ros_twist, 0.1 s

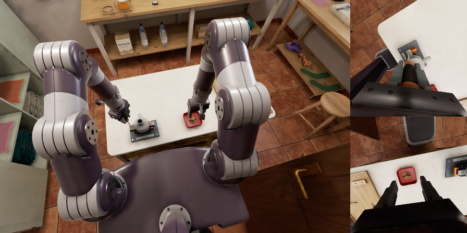R 365 -216 225, -1 0 -100, 0 100 0, 60. L 424 152 226, 1 0 -100, 80 -60 1, 30. Base. Head -13 63. Camera 6 -15 969, 44 -11 -89, -23 -97 0

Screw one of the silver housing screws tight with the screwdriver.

right_twist: {linear: {x: -0.005, y: 0.002, z: 0.002}, angular: {x: 0.00, y: 0.00, z: 0.00}}
right_gripper: {position: 0.060}
left_twist: {linear: {x: -0.004, y: 0.003, z: 0.003}, angular: {x: -0.01, y: 0.01, z: 2.18}}
left_gripper: {position: 0.000}
cmd_vel: {linear: {x: 0.000, y: 0.000}, angular: {z: 0.00}}
head: {pan: 0.00, tilt: 0.00}
